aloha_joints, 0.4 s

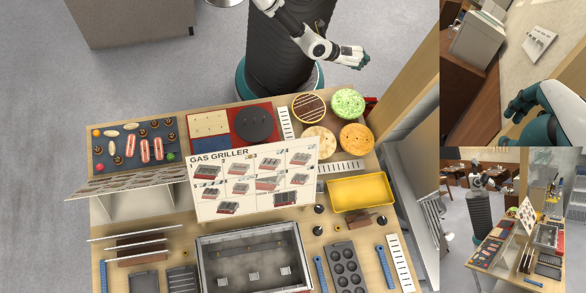R joints -33 123 119 58 21 38, 481 -232 304, 22 36 -91, 63 66 41, 24, tips 15 27 124, 24 67 126, 6 67 125, -10 40 66, -22 39 59. Torso joints 413. Base. Camera 804 -1116 1538, -30 22 -93, 64 76 -2
[-0.583, 2.148, 2.078, 1.006, 0.359, 0.664, 0.25, 0.015, 0.027, 0.124, 0.024, 0.067, 0.126, 0.006, 0.067, 0.125, -0.010, 0.040, 0.066, -0.022, 0.039, 0.059, 0.413, 0.000, 0.000, 0.000]

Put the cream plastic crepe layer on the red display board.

[-0.628, 1.878, 2.073, 1.000, 0.428, 0.197, 0.26, 0.015, 0.026, 0.124, 0.024, 0.067, 0.126, 0.006, 0.067, 0.125, -0.010, 0.040, 0.066, -0.021, 0.039, 0.059, 0.413, 0.000, 0.000, 0.000]
